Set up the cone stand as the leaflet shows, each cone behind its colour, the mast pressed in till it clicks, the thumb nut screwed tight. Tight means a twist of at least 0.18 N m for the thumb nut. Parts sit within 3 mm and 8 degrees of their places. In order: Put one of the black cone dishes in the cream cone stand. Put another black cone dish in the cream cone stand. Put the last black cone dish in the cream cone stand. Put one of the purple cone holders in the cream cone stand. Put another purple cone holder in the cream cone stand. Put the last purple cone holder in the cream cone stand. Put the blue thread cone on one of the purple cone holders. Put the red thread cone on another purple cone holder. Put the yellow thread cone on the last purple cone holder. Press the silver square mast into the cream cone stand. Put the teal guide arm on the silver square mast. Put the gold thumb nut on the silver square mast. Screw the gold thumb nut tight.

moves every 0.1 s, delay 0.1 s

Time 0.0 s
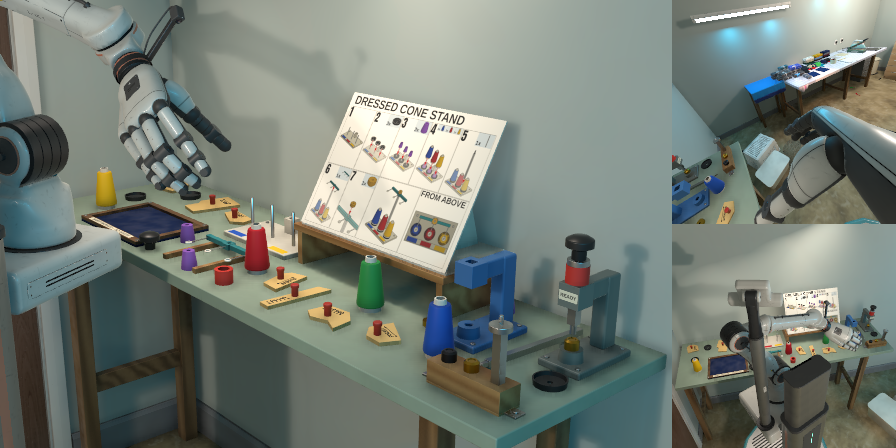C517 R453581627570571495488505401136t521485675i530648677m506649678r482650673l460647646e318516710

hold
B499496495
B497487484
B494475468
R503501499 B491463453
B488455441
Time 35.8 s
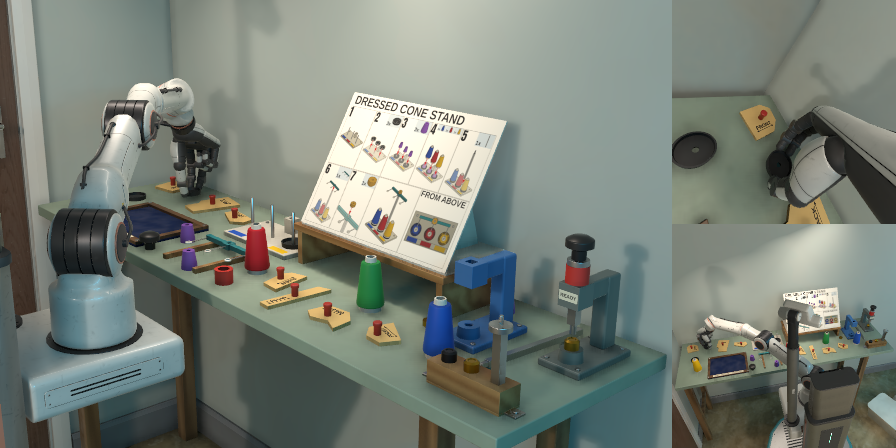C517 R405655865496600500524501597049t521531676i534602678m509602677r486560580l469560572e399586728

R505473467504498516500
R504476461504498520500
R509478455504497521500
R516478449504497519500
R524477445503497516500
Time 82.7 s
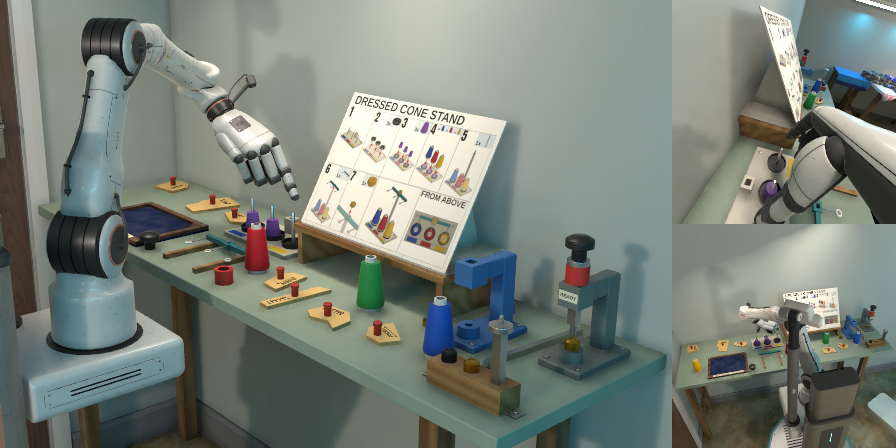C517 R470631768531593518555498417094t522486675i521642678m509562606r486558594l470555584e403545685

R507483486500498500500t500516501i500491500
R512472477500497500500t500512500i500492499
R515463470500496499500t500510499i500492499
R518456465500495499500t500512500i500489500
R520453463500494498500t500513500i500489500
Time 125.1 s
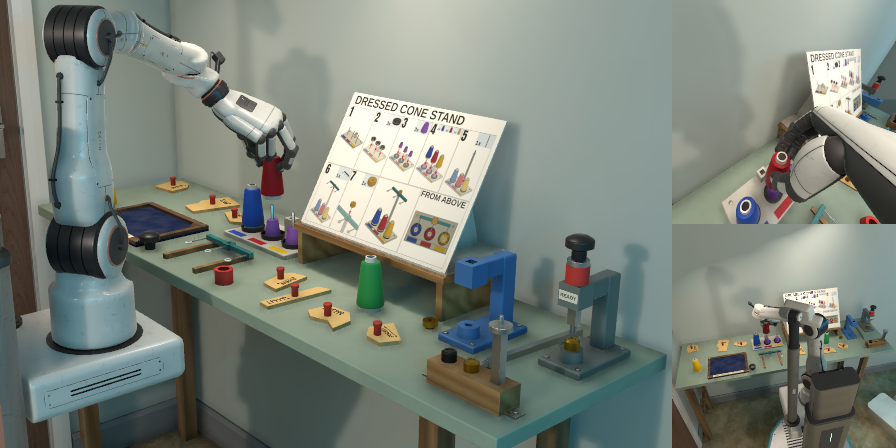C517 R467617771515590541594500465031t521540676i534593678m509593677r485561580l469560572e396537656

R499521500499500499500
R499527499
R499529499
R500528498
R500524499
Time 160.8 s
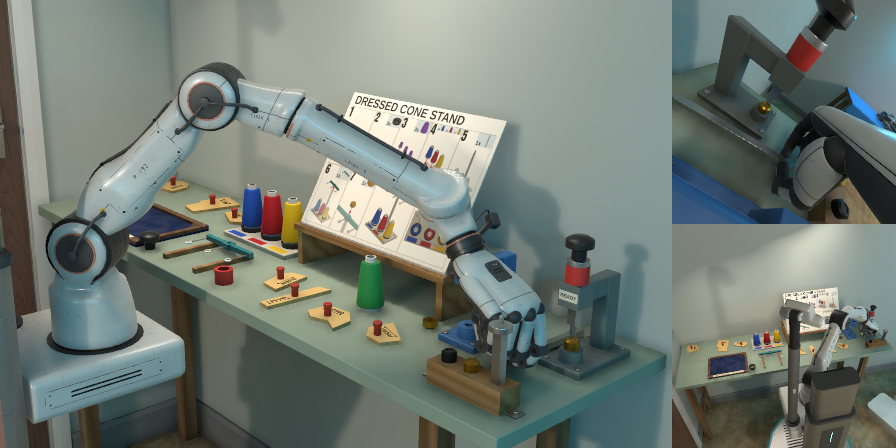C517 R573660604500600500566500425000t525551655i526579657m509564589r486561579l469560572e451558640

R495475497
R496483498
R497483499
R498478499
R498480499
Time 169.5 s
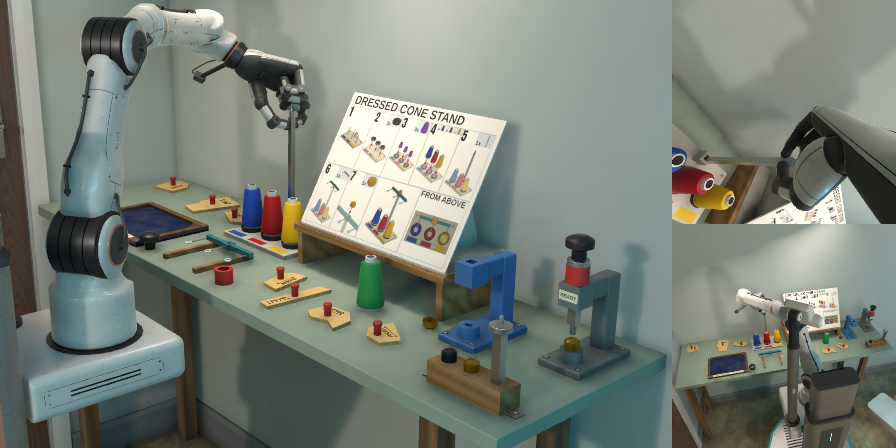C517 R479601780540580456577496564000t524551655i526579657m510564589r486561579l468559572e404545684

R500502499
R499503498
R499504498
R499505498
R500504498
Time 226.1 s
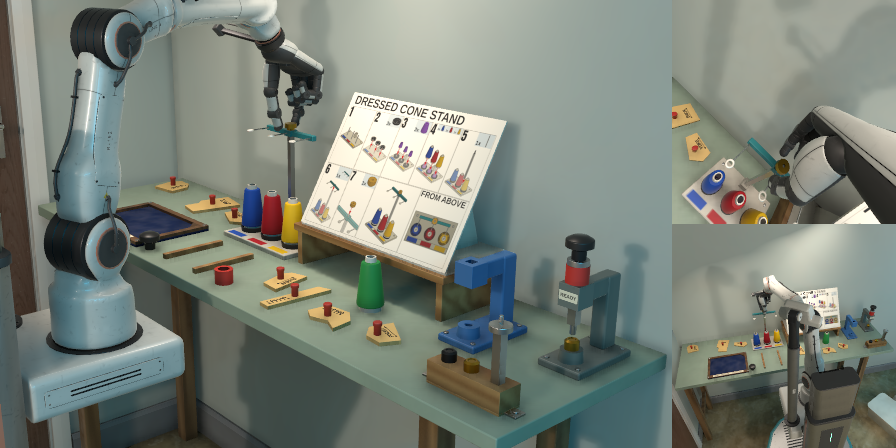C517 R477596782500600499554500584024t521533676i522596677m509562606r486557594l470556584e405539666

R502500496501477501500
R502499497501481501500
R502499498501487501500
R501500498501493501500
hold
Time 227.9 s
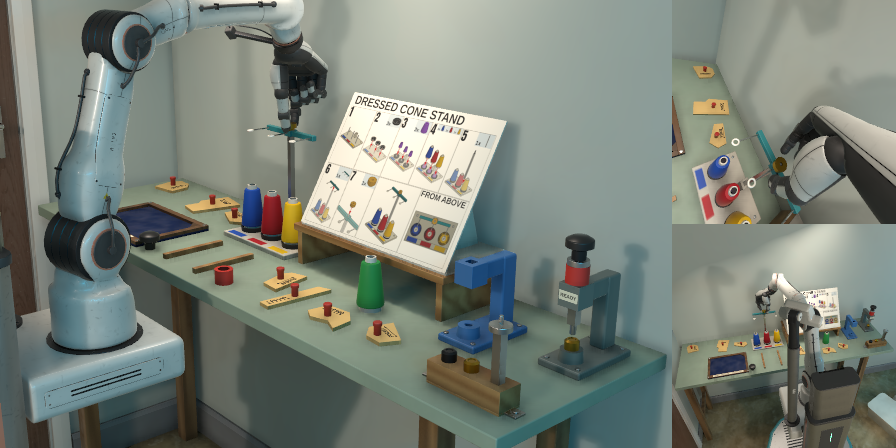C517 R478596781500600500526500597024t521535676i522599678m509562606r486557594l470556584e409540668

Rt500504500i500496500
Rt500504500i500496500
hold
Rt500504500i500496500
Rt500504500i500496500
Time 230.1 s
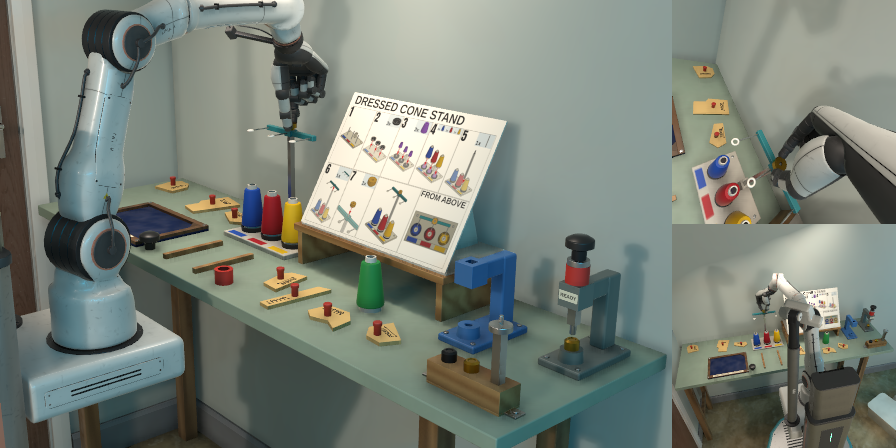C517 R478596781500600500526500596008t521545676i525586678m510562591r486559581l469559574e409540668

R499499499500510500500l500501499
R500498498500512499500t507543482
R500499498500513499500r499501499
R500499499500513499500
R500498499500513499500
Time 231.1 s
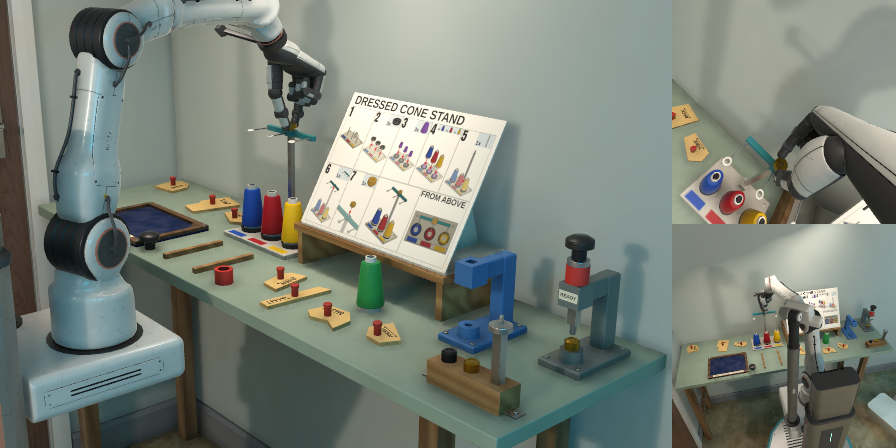C517 R477596781500600501563500577008t515545676i524586678m509564590r485561580l469560572e404539665

R501498498499507500500
R500499498501498500500
R501499498501496500500
Rt514543482
R501499498
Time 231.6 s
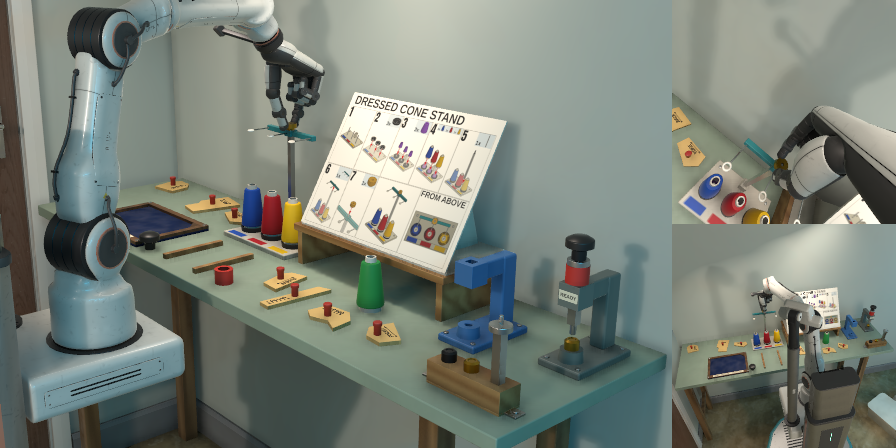C517 R477596781500600501568499573008t519546676i525585678m509564590r485561580l469560572e404539665

hold
R501499497500502500500
R502499497499506500500
R503499496498511499500
R503499496499514499500
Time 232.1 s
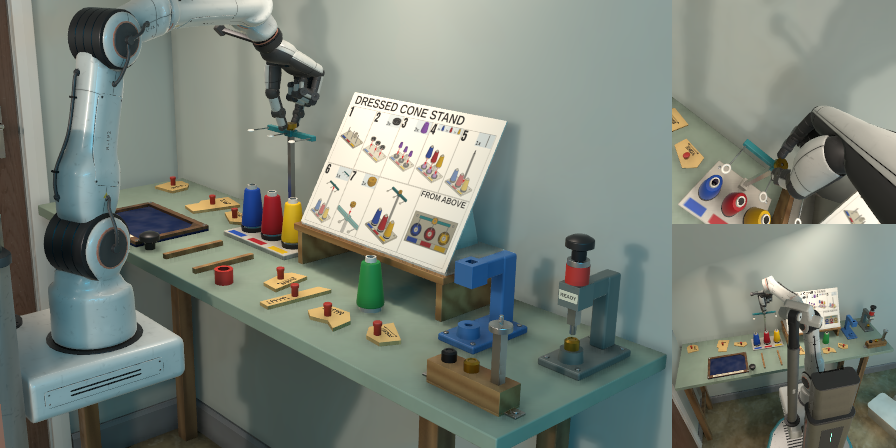C517 R477596781500600501572500570008t522546676i525585678m509564590r485561580l469560572e404539665

R502499496499513500500
R502499496499508500500
hold
hold
R500499498500500500500
hold
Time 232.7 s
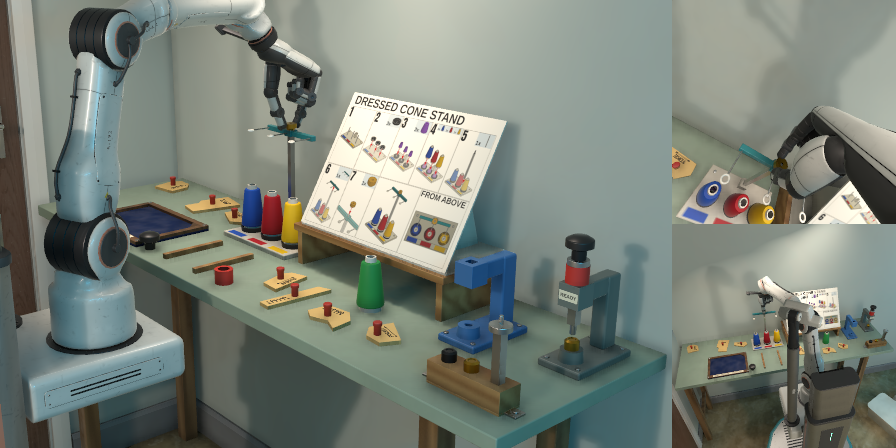C517 R477596781500600500581500559008t522546676i525585678m509564590r485561580l469560572e404539667

hold
Rt511543481
R500499499500500500500
hold
R500499498
hold
R500499499500500500500
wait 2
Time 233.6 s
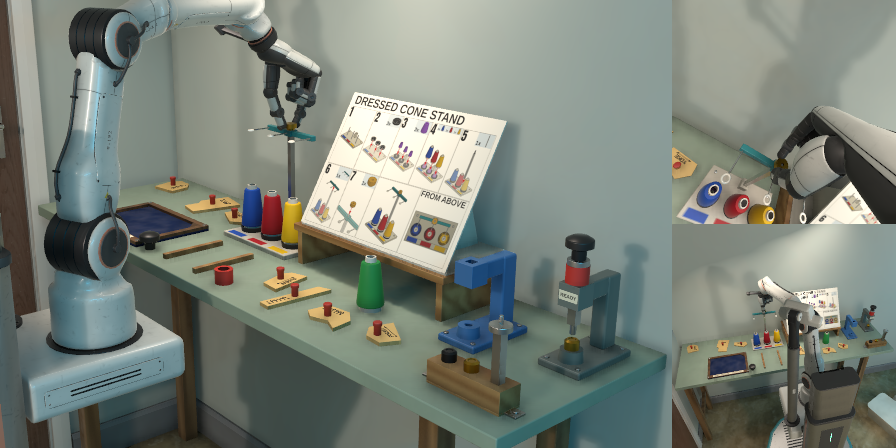C517 R477596781500600501580500560007t522546676i524585678m509564590r485561580l469560572e404539667

hold
Rr501500500
Rt506522493i501480493l499500500
Rt500499500i500499500
Ri500501500
Rt501499500i501501500
Rt501499500i500502500
Rt501499500i500502500
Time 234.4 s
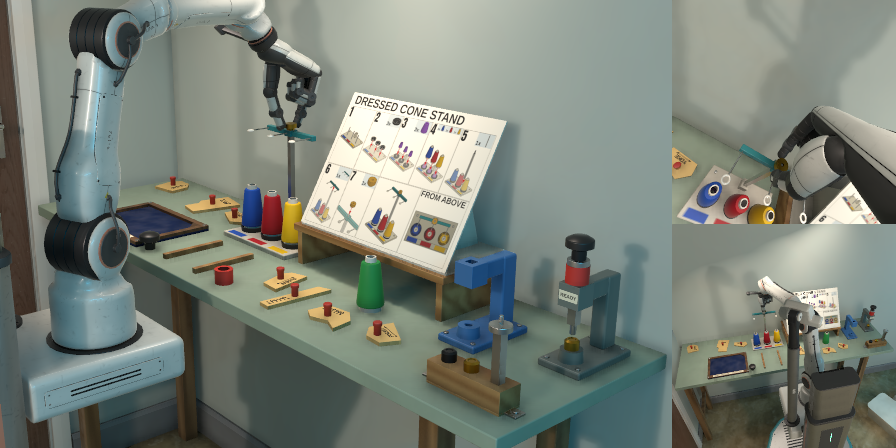C517 R477596781500600501580500560012t522542677i524588678m509564590r486561580l467560572e404539667

Rt500493500i499509500m500498504r499499502l501500502
Rt500493500i498508500m500499508r499497509l502497505
Rt500495500i498505500m500500508r499499507l502497509
Rt500499500m500500509r500499504l501498505
Rt500501500m500499507r500500503
Ri499500500m500498505l500500502
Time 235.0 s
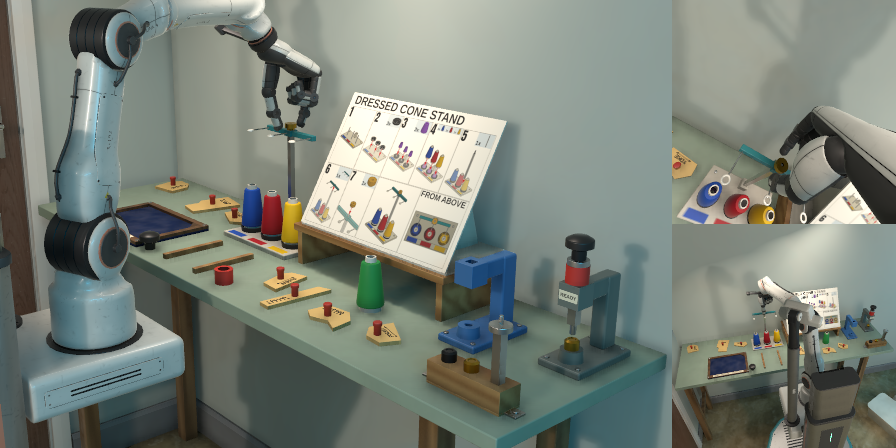C517 R477596781500600501580500559022t522536677i522596678m509563599r485559587l469557580e404539667

Rm500500503r500500503
Rm500501502r500500503l501500502
R500499498m500501502r500500503l501500502
hold
Rr500499502l501499502
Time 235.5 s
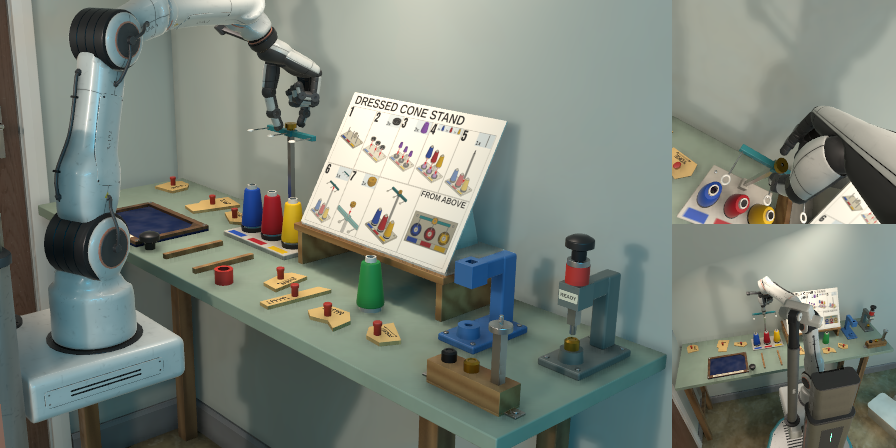C517 R477596781500600500580500559021t522537677i522597678m509562605r486558592l469557583e404539667

R500499498499501500500
hold
R500499499
hold
hold
R501489497
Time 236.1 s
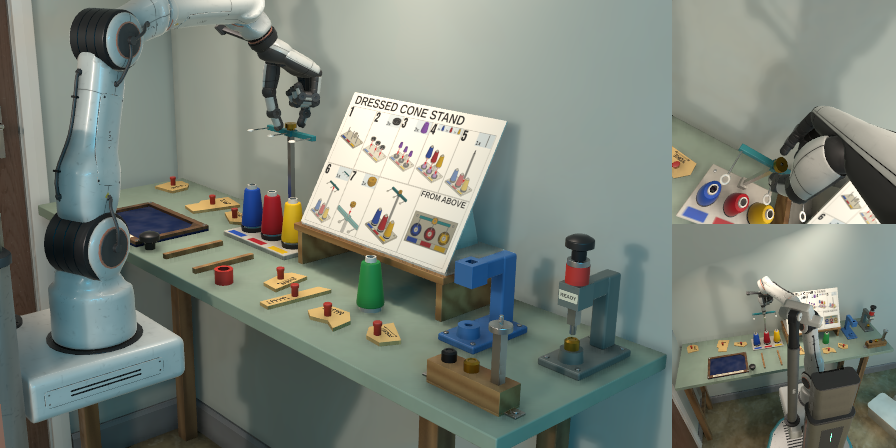C517 R477596781500600499581500559021t522537677i522597678m509562605r486557594l470556585e404539667

R501479495501502500500t500497500i500503500
R495471491502508501500t500491500i500508500
R486469487503515502500t500486500i500513500
R473470481505522502500t500487500i500512500
R463477475507527502500
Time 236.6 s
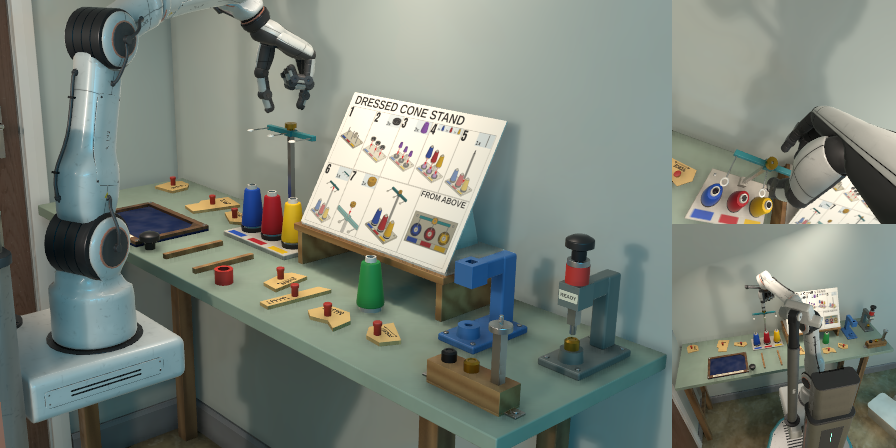C517 R472583776498600505591500541040t522524677i522609678m509562606r486557594l470556585e401538663

R457484472506526501500
R458490473504522501500t500499500
R466496479503516501500
R475498484501511501500
R484500490500507501500
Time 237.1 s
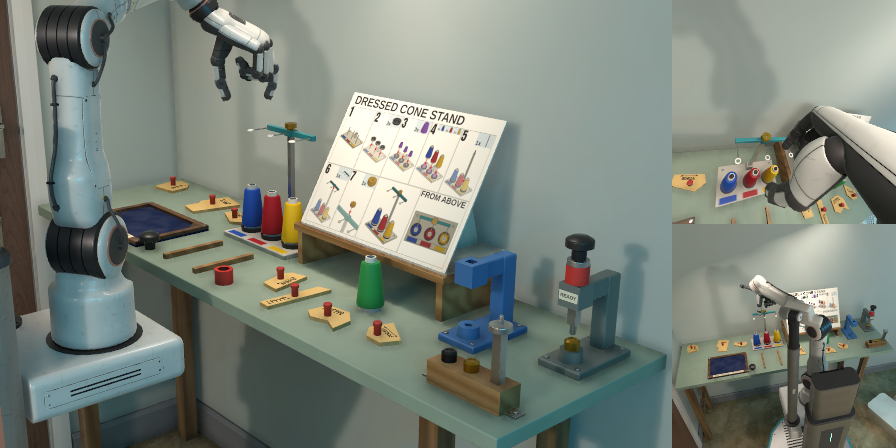C517 R453578765501599516600498505045t522520677i522612678m509562606r486557594l470556585e394537650

R488500492500505501500
R484501490500507501500
R476499485502510501500
R467499480505516500500
R461499477506522499500
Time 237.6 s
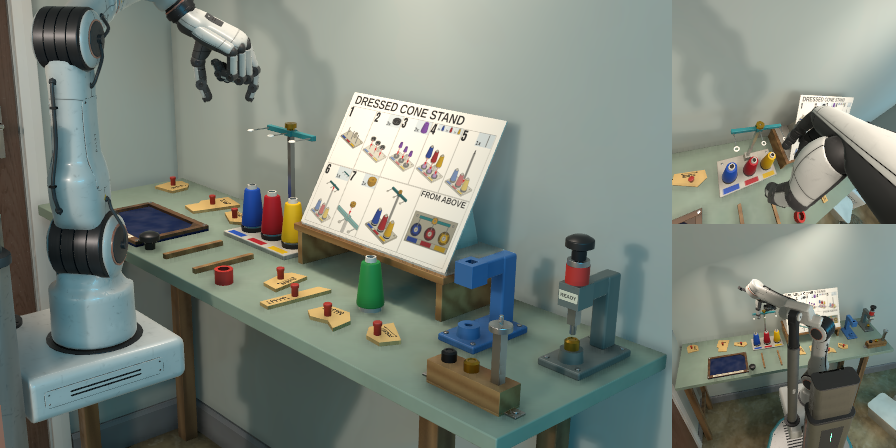C517 R442578758504598521599499487045t522520677i522612678m509562606r486557594l470556585e393537644

R463500479507525498500
R470501484507524498500
R481502490506519499500
R489502495504513500500
R496502497501507500500
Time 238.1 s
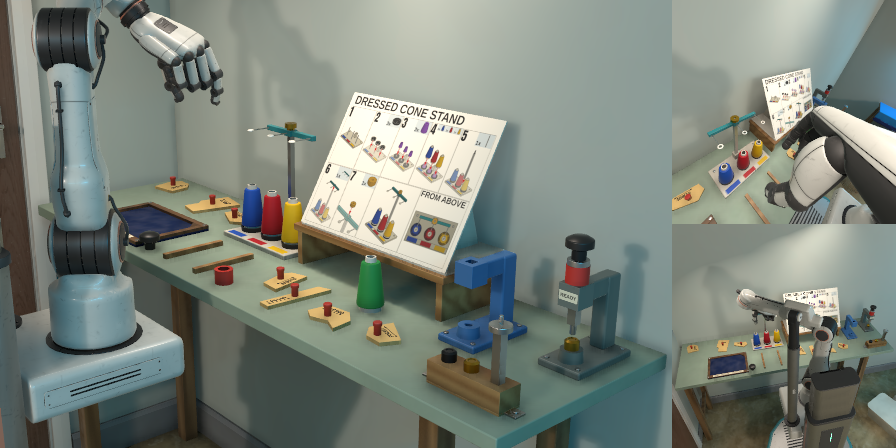C517 R429578752517594530588499453045t522520677i522612678m509562606r486557594l470556585e394537643

hold
hold
hold
hold
hold
hold
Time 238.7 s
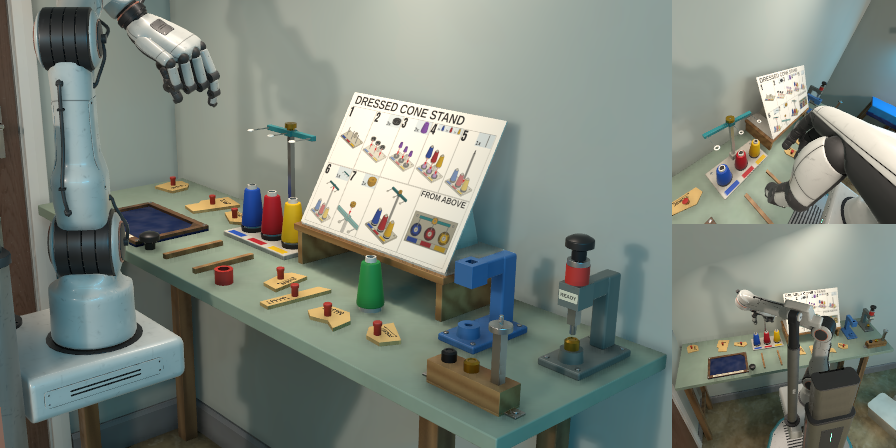C517 R428578751518594529586499449045t522520677i522612678m509562606r486557594l470556585e394537644

R501500500
hold
hold
hold
hold
hold
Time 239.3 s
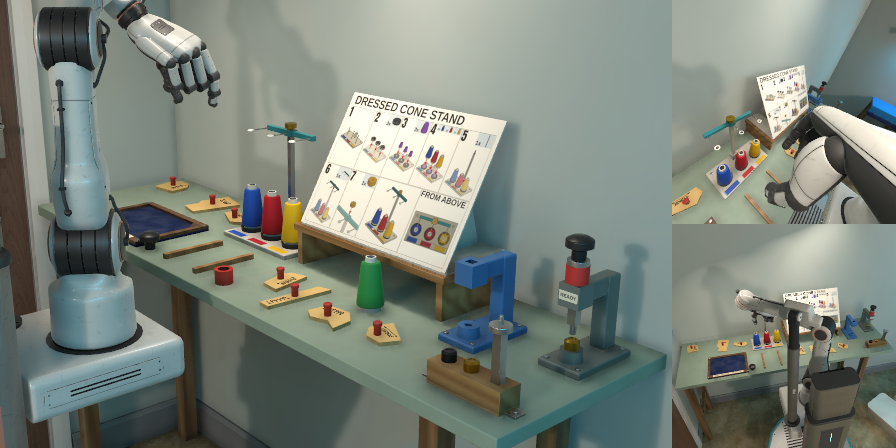C517 R428578752518594529586499449045t522520677i522612678m509562606r486557594l470556585e394537644

hold
hold
hold
hold
hold
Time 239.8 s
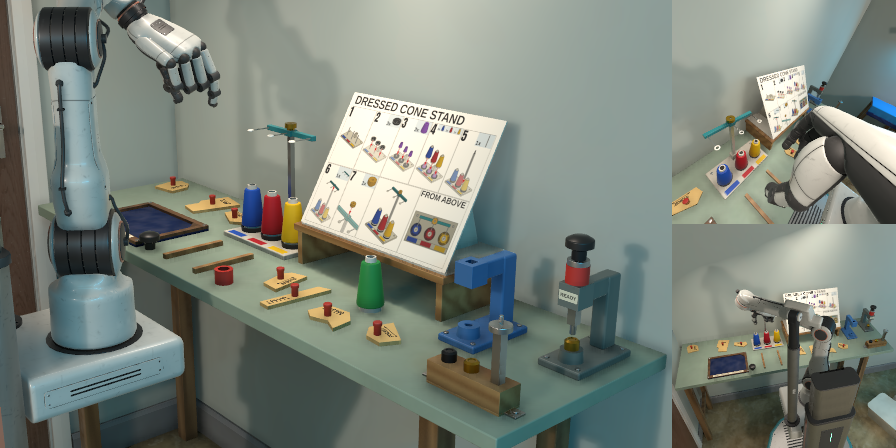C517 R428578752518594529586499449045t522520677i522612678m509562606r486557594l470556585e394537644

done
